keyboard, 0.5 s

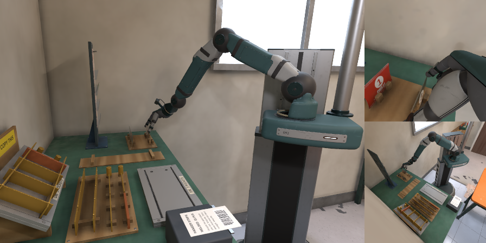R -175 351 1227, -56 81 -18, -29 1 96, 63, tips 15 -7 124, 15 99 126, 6 43 74. Base. Camera 412, 1 25 97, 100 -2 0

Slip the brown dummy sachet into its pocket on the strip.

> a1 r1 x2 thumb 0 5 0 index 0 -5 0
